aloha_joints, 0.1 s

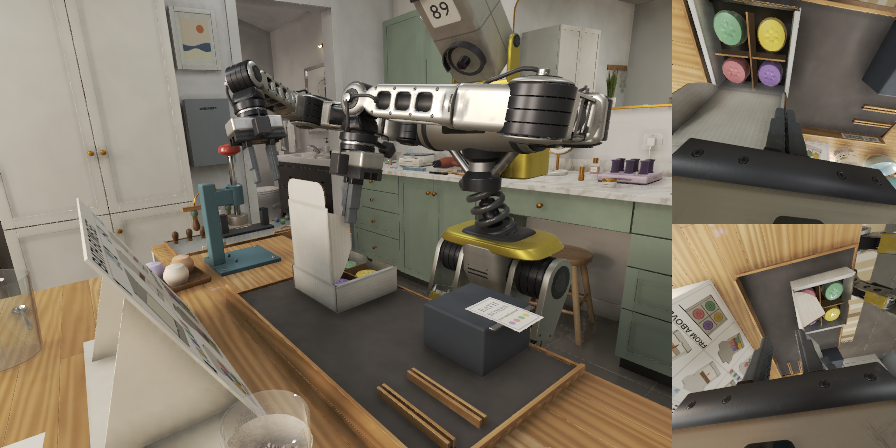R joints 103 36 -87 72 110 -93 -51, 528 -167 264, 0 28 -96, -100 -1 0, 32. L joints 94 18 -84 97 84 -93 73, 450 14 191, 19 -2 -98, 10 99 0, 2. Torso joints 444. Base. Camera 862 592 363, -53 -81 -25, -82 56 -6
[1.648, 0.312, -1.473, 1.691, 1.472, -1.630, 1.270, 0.02, 1.801, 0.627, -1.525, 1.265, 1.925, -1.624, -0.888, 0.29, 0.444, 0.000, 0.000, 0.000]

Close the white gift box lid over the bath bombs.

[1.643, 0.311, -1.477, 1.689, 1.469, -1.627, 1.270, 0.00, 1.813, 0.603, -1.553, 1.269, 1.941, -1.598, -0.868, 0.29, 0.446, 0.000, 0.000, 0.000]
